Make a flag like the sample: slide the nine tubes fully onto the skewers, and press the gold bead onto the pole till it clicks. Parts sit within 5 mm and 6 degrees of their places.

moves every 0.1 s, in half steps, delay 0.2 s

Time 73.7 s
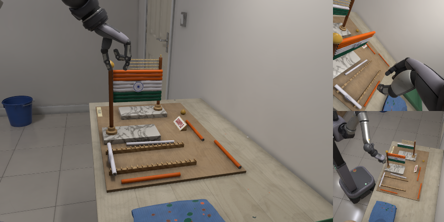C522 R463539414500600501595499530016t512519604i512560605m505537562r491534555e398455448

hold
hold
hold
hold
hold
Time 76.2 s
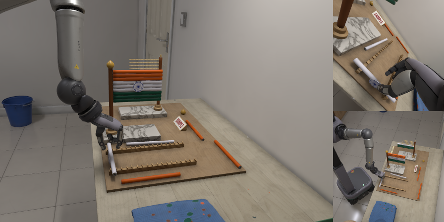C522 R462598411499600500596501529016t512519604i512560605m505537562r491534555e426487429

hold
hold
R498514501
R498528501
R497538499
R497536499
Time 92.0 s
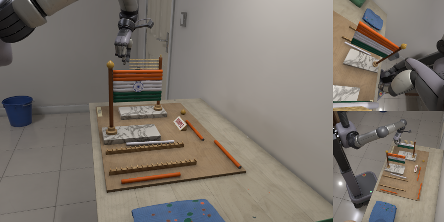C522 R465547487507599509467510406011t512523604i513556605m506536562r491534555e456478438

R565466444507550497500
R565468444507550497500
R566472441507550497500
R566478441507550497500
R568484440507550497500
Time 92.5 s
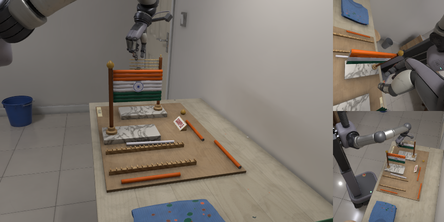C522 R478541476512599511437516424011t512523604i513556605m506536562r491534555e460478425

R568492440507550497500
R570498440509550496500
R568508440509550496500
R567518443511550495500
R562530447509550496500
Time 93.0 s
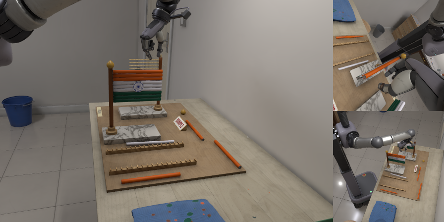C522 R493539465517598512415521451011t512523604i513556605m506536562r491534555e462481414

R559542451508550494500
R555554455508550492500
R550562459505550491500
R543568464503550492500
R539572468503552492500
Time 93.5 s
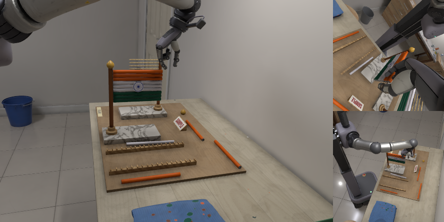C522 R504546456524596511405526480011t512523604i513556605m506536562r491534555e465487407

R532576473503552492500
R525578476501552493500
R520576481501550493500
R515574485502550495500e501522487
R512570488504550494500
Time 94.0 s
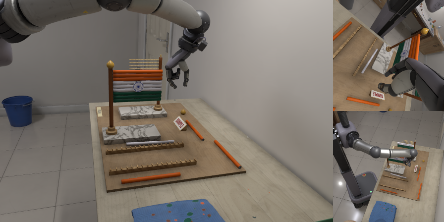C522 R512563449531595501406531518011t512523604i513556605m506536562r491534555e466494403

R506568489504550494500
R501564491507552495500
R497560493508552494500
R492554497510550493500
R488548498510550493500
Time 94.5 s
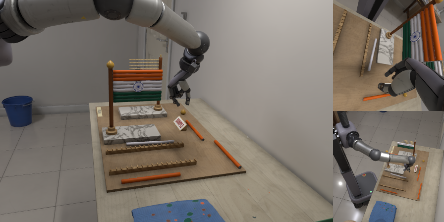C522 R514576447534594493420533550011t512523604i513556605m506536562r491534555e466498399

R485544500510550493500
R480542500512550493500
R477542501514548492500
R476542504515548489500e485508461
R472544506515548489500
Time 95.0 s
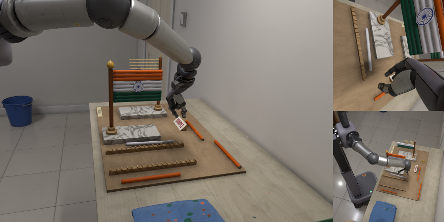C522 R512586446535593488443531576011t512523604i513556605m506536562r491534555e464502391

R473546507512546488500
R474548505510542489500
R478550505509534490500
R484548503508524492500
R488540503505514496500
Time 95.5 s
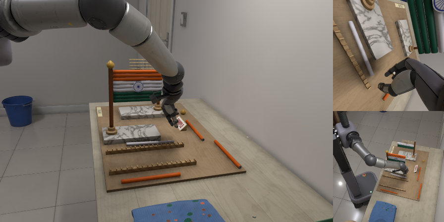C522 R507595447538591484471528592011t512523604i513556605m506536562r491534555e464500390

R492526501
hold
hold
R498500501
hold
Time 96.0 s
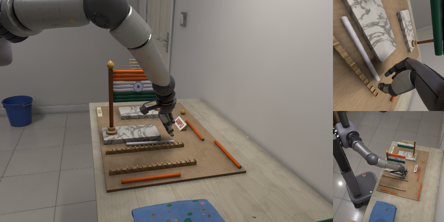C522 R506601447538591484477526594011t512523604i513556605m506536562r491534555e465501392

hold
R497514503501502497500
R495530504
R495540504
R496540502499502498500
R498528501
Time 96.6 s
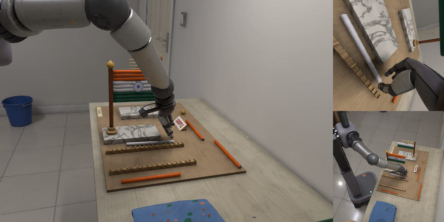C522 R506605447539591484478526594011t512523604i513556605m506536562r491534555e465503394

hold
R498504501
hold
Ri500501501
hold
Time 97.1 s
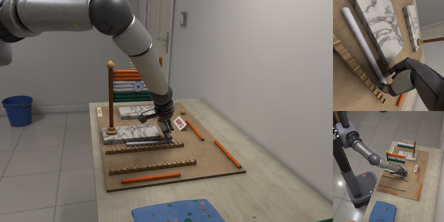C522 R506608448539591484479526594010t512523604i513555605m506536562r491534555e466505395

Rt500504500i500498501
Ri500496500
Rt500504500i500495500
Rt500504500i501494500
Rt500504500i501495500
R497500499500500500500t500504500i501494500
Rt500501500i500498499
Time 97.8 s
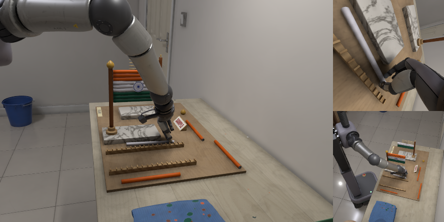C522 R506608448539591484479526594002t513528604i513549606m506536562r491534555e466505395

Ri500498499m500500499r500500499
R499500498
R503500501m500500498
R509500505r500500499
R517500510500498500500
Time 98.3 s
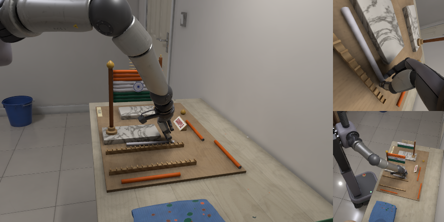C522 R506608447539591484479526594002t512528605i513547606m506536562r491534555e466505395

R527500512500496500500
R535500515500496500500
R542498517500494500500
R546498522
R549498523500494500500
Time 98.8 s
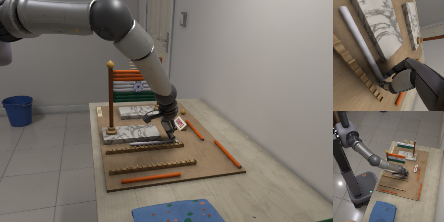C522 R511608450539591485477526594002t512527605i514547605m506536560r491534554e467509396

R549498523500494500500
R547498523500494500500t501502499
R544496520500494500500
R537496519
R528496514
